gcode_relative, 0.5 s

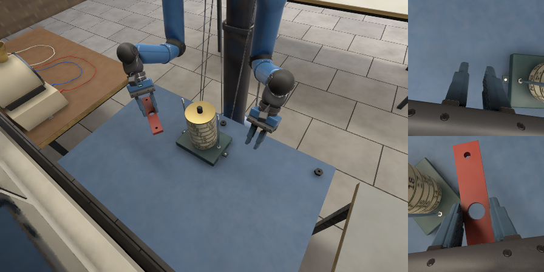R 507 -54 230, 29 45 -84, 85 -53 1, 40. L 410 355 206, 50 -4 -87, -9 -100 0, 24. Base. Camera 804 475 800, -44 -39 -81, -58 81 -8

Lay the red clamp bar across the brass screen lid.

T1 G91 G1 X-60.0 Y94.7 Z43.3 A-0.1 B0.1 C18.5 S0.0
